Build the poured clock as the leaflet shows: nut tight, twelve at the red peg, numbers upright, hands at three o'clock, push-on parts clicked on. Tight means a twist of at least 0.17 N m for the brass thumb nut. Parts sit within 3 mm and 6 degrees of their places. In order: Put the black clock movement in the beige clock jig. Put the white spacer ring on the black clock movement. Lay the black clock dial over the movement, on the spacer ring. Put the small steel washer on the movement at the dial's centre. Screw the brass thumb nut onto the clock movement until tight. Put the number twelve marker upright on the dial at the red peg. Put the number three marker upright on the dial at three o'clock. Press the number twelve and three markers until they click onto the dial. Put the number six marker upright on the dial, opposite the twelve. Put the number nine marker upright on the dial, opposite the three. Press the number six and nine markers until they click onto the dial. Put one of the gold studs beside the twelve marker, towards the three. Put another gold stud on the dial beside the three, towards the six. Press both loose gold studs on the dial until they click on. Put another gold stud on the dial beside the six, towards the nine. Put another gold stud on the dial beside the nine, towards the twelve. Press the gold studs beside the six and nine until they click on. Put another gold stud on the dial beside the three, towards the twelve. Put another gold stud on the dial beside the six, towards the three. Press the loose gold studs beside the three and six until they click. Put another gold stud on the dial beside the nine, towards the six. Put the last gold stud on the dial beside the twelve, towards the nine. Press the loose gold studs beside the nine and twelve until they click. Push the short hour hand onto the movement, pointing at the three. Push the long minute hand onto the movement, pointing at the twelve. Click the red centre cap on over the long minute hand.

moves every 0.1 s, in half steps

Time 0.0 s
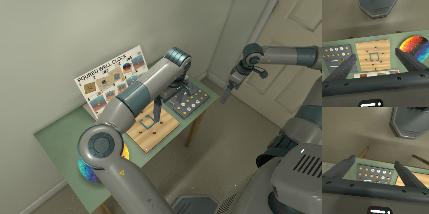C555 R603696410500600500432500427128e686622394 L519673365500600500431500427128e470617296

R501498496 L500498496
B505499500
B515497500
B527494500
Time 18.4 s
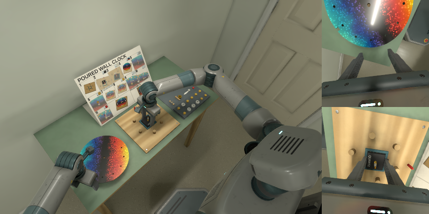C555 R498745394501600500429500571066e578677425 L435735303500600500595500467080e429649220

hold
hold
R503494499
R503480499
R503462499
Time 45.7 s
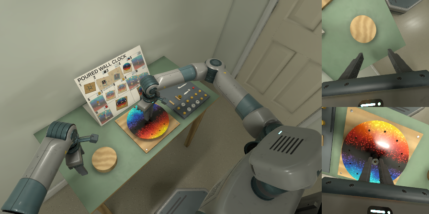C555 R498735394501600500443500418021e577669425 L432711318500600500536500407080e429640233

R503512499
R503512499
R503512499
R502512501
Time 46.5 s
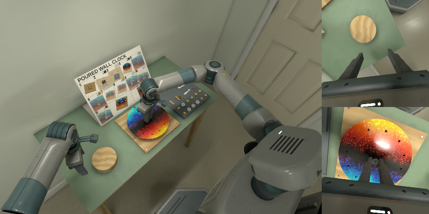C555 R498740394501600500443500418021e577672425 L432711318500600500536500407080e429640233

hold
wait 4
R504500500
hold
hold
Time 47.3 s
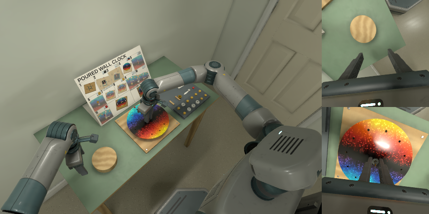C555 R499740394500600500443500418021e578673425 L432711318500600500536500407080e429640233

hold
R502500501500500500510
hold
hold
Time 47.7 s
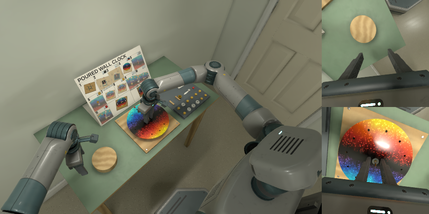C555 R499741394500600500443500418031e578673425 L432711318500600500536500407080e429640233

R503500499
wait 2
R503494499
R503478499
R502454501
R504424501500502500500
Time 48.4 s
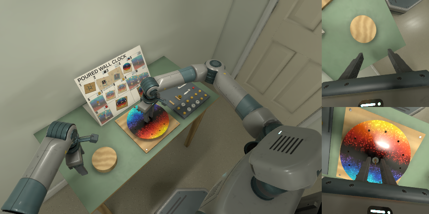C555 R499736394500600500443500418031e578671425 L432711318500600500536500407080e429640233

R513416511500510500503
R527432525500524500500
R545462545500544500500
R565492565500564500500
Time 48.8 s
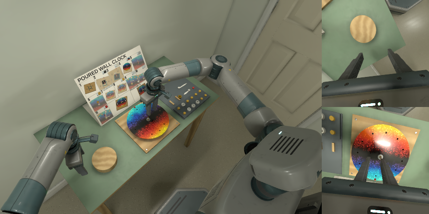C555 R504725399500600500429500429034e582665428 L432711318500600500536500407080e429640233

R581510581500578500500
R589522589500586500500e604506524
R590524591500588500500
R591524589500590500500
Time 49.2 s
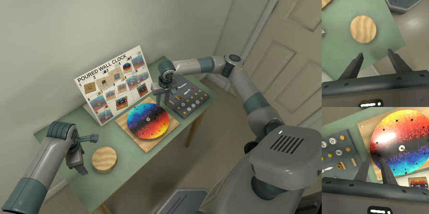C555 R517729413500600500405500468034e600665432 L432711318500600500536500407080e429640233

R591524589501590498500
R590524591501590498500
R590524591500588500500
R590524591500588500500
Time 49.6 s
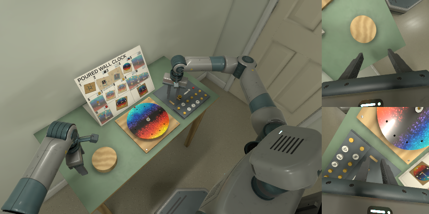C555 R532733429500600499403500523034e618668433 L432711318500600500536500407080e429640233

R586522585502584501500
R575520573503574499500
R556522555503556499500
R532528533500534500500
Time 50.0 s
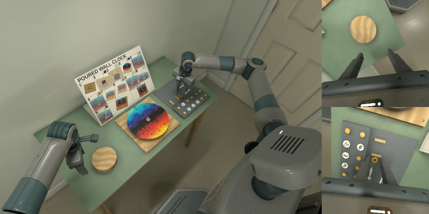C555 R547738444500600500425500566034e630669432 L433711319500600500536500407080e429640233

R516526514
R507518503
hold
hold
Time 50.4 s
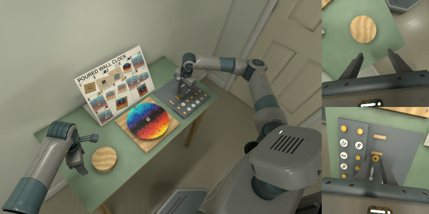C555 R548741445500600499428500569034e632670431 L432711319500600500536500407080e429640233

hold
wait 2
R497496497
hold
hold
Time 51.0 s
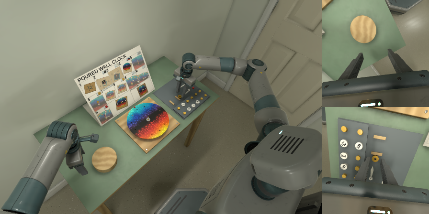C555 R548741445500600500428500569034e632670431 L432711319500600500536500407080e429640233

hold
R501514498500500500497
R503530499
R503540499
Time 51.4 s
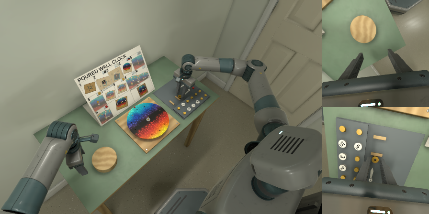C555 R548744445500600499428500569031e632671431 L432711318500600500536500407080e429640233

R503536499
R501524498
hold
hold
